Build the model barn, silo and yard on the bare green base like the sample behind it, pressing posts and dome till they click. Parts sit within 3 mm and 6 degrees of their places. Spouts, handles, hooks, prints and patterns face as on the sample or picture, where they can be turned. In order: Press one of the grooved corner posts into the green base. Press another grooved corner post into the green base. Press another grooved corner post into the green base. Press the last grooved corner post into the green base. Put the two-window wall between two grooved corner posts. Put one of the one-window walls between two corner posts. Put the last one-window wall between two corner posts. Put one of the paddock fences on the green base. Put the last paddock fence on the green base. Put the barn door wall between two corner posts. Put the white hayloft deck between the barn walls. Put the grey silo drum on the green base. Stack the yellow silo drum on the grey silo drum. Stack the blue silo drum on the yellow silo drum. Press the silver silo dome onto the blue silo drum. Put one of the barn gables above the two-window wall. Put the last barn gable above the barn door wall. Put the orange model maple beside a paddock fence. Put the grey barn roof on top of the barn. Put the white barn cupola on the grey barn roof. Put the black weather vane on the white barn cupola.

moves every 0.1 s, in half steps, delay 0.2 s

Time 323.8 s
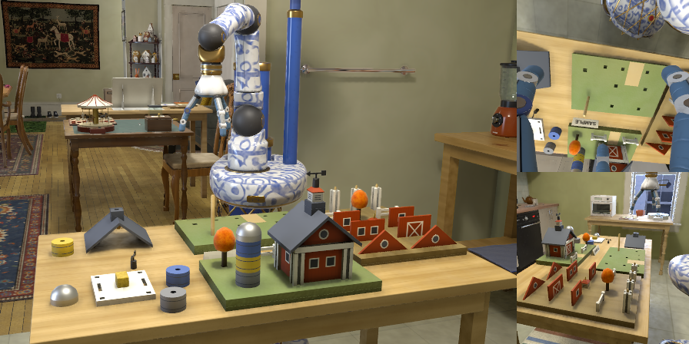C512 R471558655500600501600500496142t500418647i571541647m429541647e493479731

hold
R512500504500498500500t500506500i495497500m505497500
R527500508500496500500t500512500i490494500m510494500
R553512514500494500500t500511500i490494500m510494500
R578532522500490500500t500509499i491495499m509495499
R593544526500488500500t500506500i491495500m509495500
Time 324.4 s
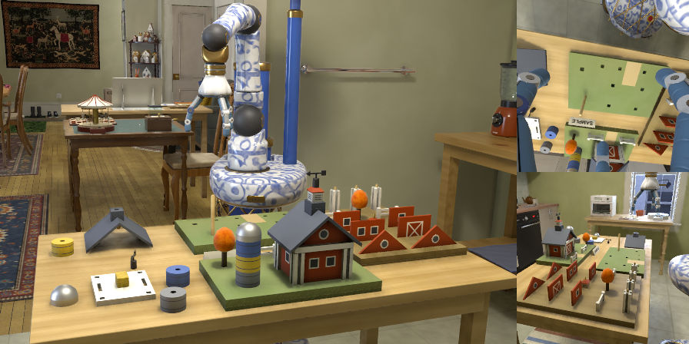C512 R475558656500600500600500498129t500427647i563536647m437536647e493479732

R597548526500488500500t500505500i490495500m510495500
R597548526500486498500t500506500i490494500m510494500
R599548527500486498500t500507500i490494500m510494500
R599548529500488498500t500508500i490494500m510494500
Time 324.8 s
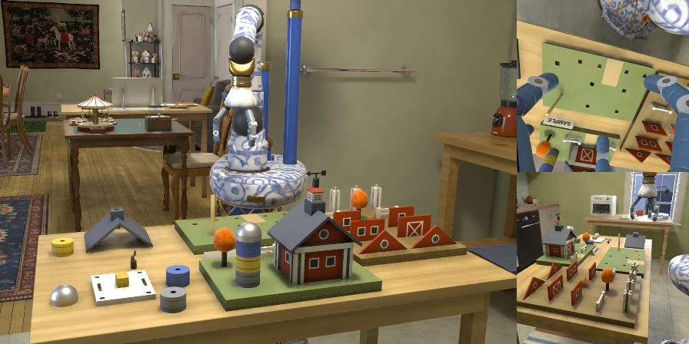C512 R494567661499600500600501507106t500436647i552530647m448530647e496479737

R599548529500488498500t500508500i490494500m510494500
R599548527500486498500t500508500i490494500m510494500
R599548527500486498500t500508500i490494500m510494500
R597548526500488498500t500508500i489494500m511494500
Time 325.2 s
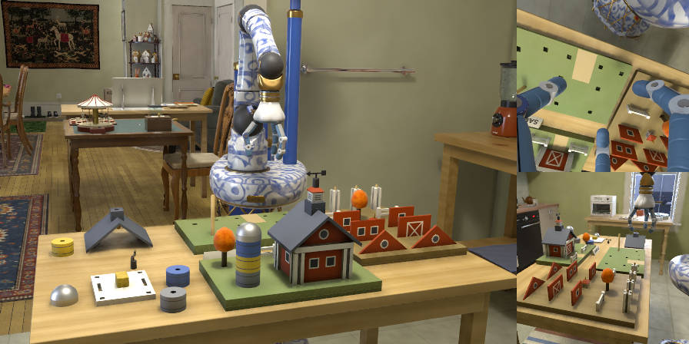C512 R512576666499600501599501515084t500444647i541524647m459524647e498479737

R597550526500488498500t500511500i490494500m510494500
R597548526500486498500t500512500i495497500m505497500
R597548526500486498500t500512500i496498500m504498500
R584544522500490498500t500512500
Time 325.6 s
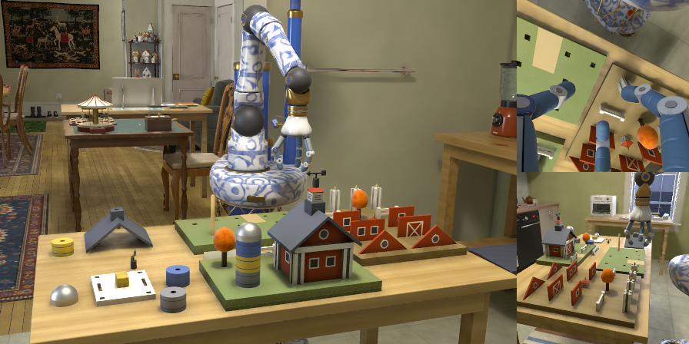C512 R535588672499600501597501526055t500457647i528516647m472516647e501479731

R558540515500494498500t500509497i487492495m513492495
R531528509498496498500t500502500i499499500m501499500
R512512504t500504499i496497498m504497498
Rt500500501i505503502m495503502
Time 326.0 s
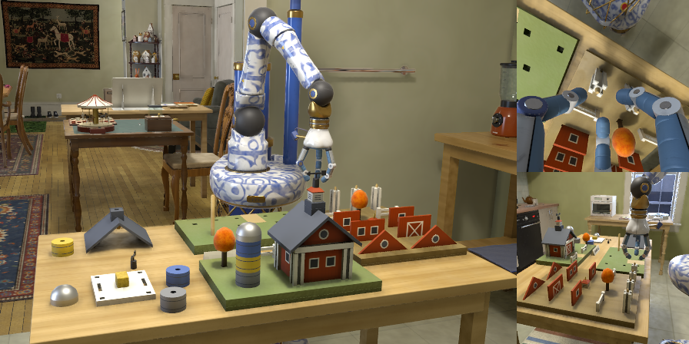C512 R550597676499600501595501532034t500471645i520512645m480512645e506482721

R500500500
Rt500496501i501501502m499501502
Rt500491500i494497500m506497500
Rt500492500i493496500m507496500
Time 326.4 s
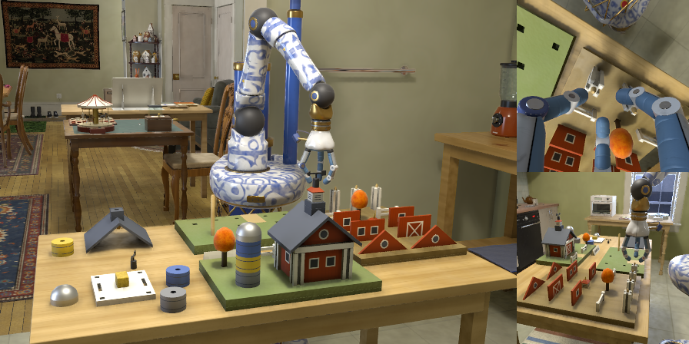C512 R551598676500600500595500532039t500471646i523513646m477513646e507482720

hold
hold
hold
hold
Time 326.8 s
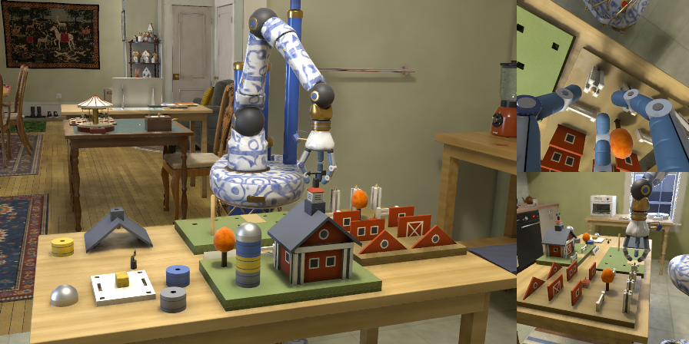C512 R551598676500600500595500532035t500463646i517510647m483510647e507482720

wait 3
R498512498
R498528498
R498540498
R498544500
R500542500500500500500
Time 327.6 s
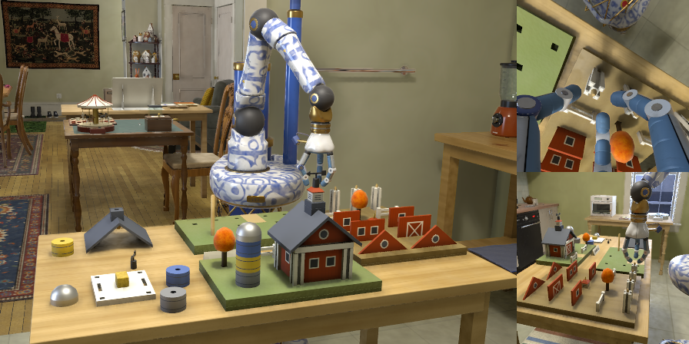C512 R550600676500600500595500532034t500463646i517510647m483510647e508483718

R500538500
R500522500
hold
hold
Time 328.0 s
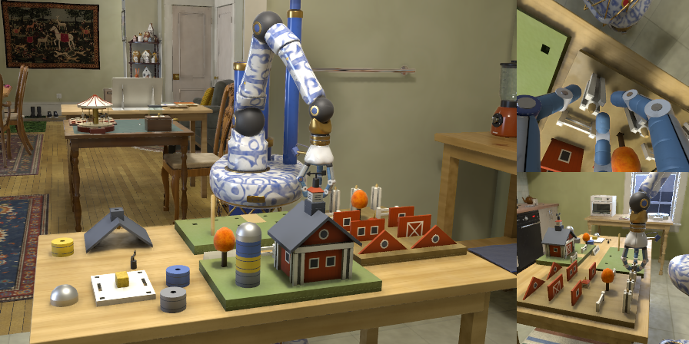C512 R550609676500600501595500532034t500463646i517510647m483510647e510486712

Rt500502500i497499500m503499500
R500500500t500504500i496497500m504497500
Rt500504500i495497500m505497500
Rt500504500i495497500m505497500
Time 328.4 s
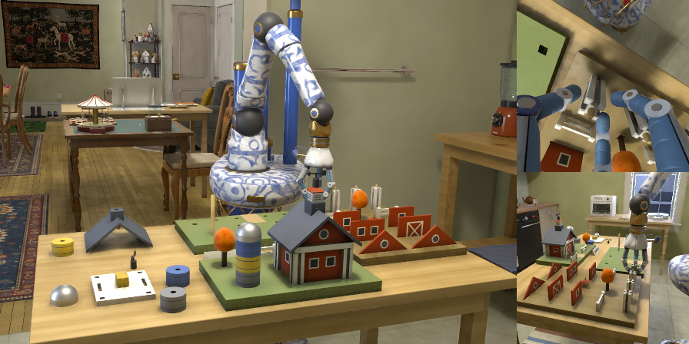C512 R550610676500600500595500532033t500463646i516509647m484509647e511486711

Rt500504500i495497500m505497500
Rt500504501i495497500m505497500
Rt500504500i495497499m505497499
Rt500499500i494497499m501499499
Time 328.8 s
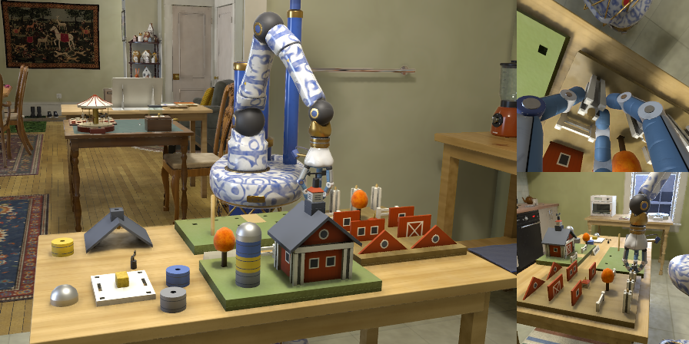C512 R550610676500600500595500532021t500468646i511506647m489506647e511486711

Rt500508497i491494494m509495494
Rt500522491i478486482m523486482
Rt500533483i467480466m534480467
Rt500535481i465479462m536480463
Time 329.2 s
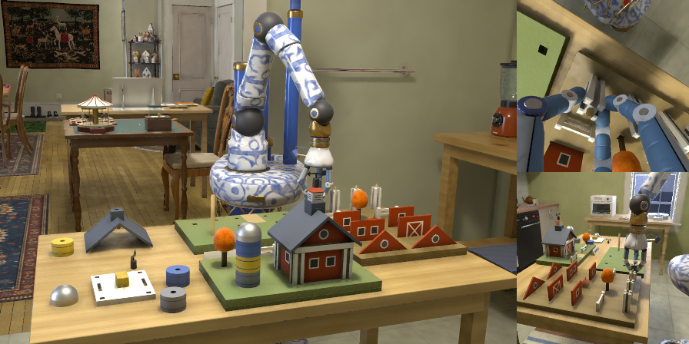C512 R550610676500600500595500532015t500469647i506504647m493504646e511486711

hold
Rm534480464
Ri466479463
R500500500
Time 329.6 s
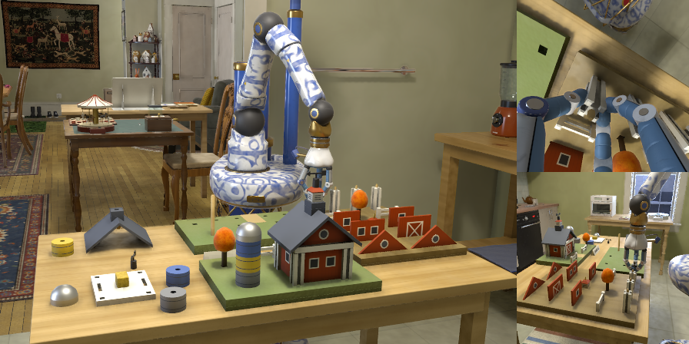C512 R550610676500600500595500532010t500473645i505504645m495503645e511486711

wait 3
R500500500
hold
hold
R500498500
R500492500
R500478500
R497464495
R476462472
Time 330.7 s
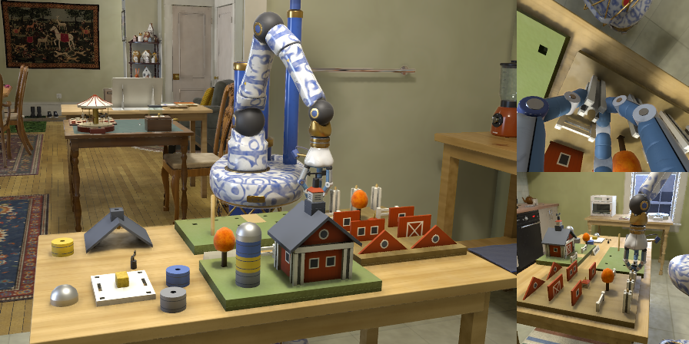C512 R550610676500600500595500532010t500473645i505504645m495503645e511486711

R454470445500498500500t500528486i470481470m530482471
R437482422500496500500
R432492415500496500500
R428496411500496500500t500530485i468480468m532481469
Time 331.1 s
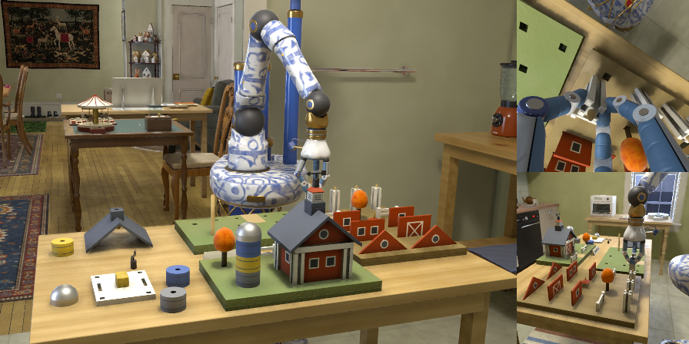C512 R546603671500600500594500533010t500473645i505504645m495503645e507484714

R426496410500496500500t500533482i466479463m534480464
R426496410
R428496411498496502500
R428498413498496502500
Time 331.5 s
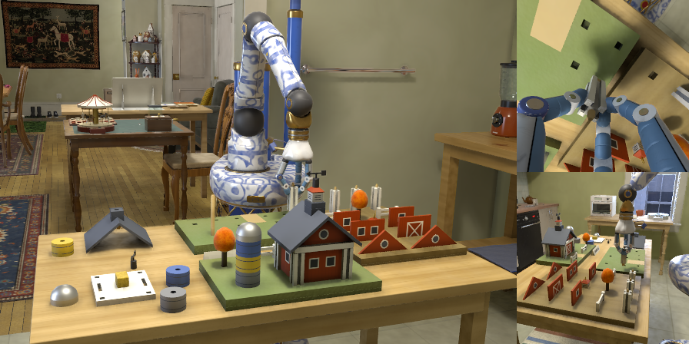C512 R531601653501600501593499536010t500473645i505504645m495503645e501487707

R428498413498496500500
R428496413498496500500t500530484i468480466m532481467
R432498415t500531484i467480466m533480467
R447508436498498502500t500532482i466479463m534480464
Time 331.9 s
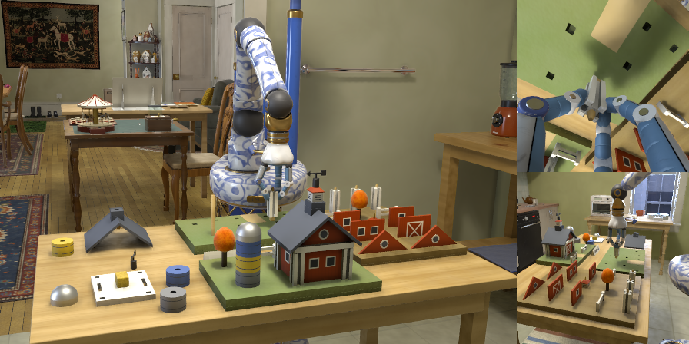C512 R516601634501600501592499539010t500473645i505504645m495503645e495492697

R466516459
R485512480498498500500
Rt500528487i470481471m530482472
Rt500523490i474484477m526485478
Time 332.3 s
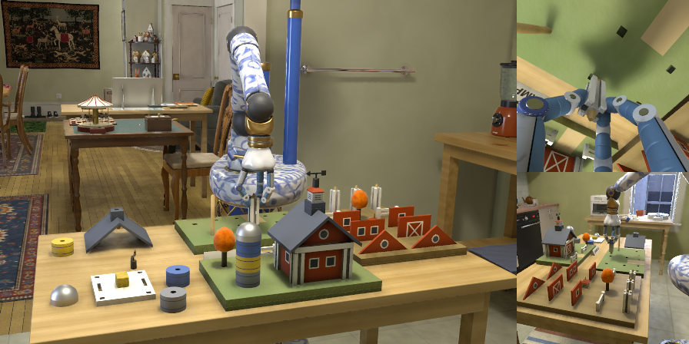C512 R505602620501600501592499540010t500473645i505504645m495503645e491498689

hold
hold
R500500500
R500506500500500502500
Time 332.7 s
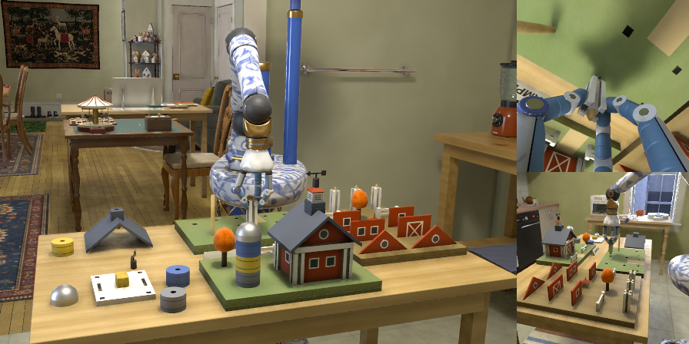C512 R504603620501600500591499541011t500472646i505504645m495503645e490499688

R500516498
R502522498
R500522500
R500520500
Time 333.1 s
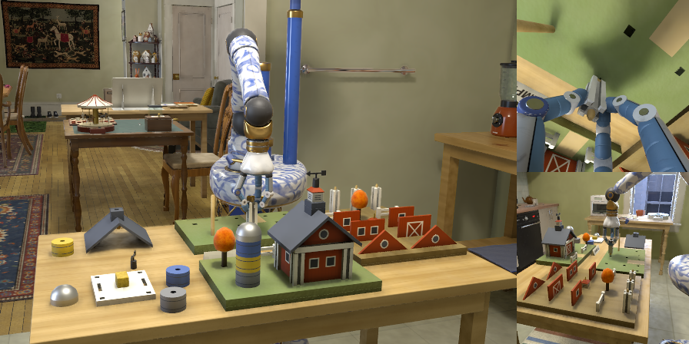C512 R504605619500600500591500541011t500472646i505504645m495503645e491499687

R500518500
R500514500
hold
Rt500525488i472483474m528484475
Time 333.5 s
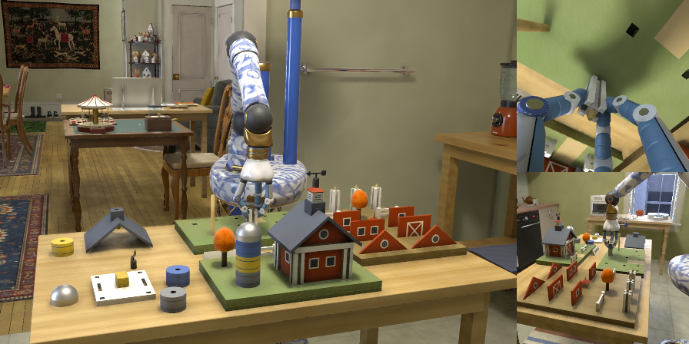C512 R504609619500600500591500541011t500472646i505504645m495503645e491501685

Rt500529486i469481470m531482471
Rt500532483i467480465m533480466
R500508500t500533482i466479463m534480464
R500514500
R500522500
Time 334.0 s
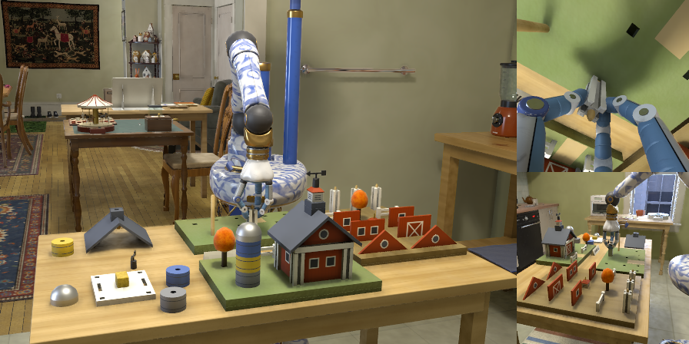C512 R504609619500600500591500541010t500473645i505504645m495503645e491501685

R500528500502500500500
R500528500
R500528500
hold
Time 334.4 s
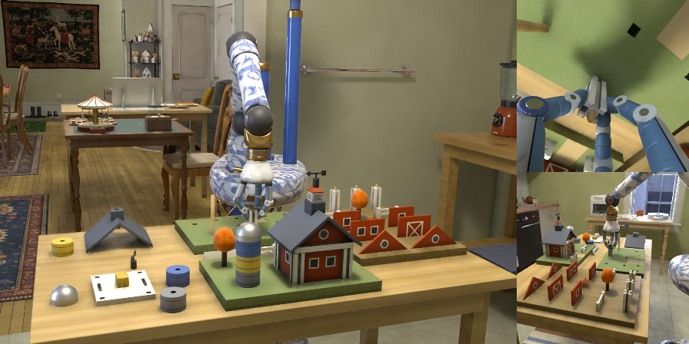C512 R504610619499600499591501541010t500473645i504504645m495503644e491502685

hold
R500518500
R500510500
R502500500
R502494500
R500494500
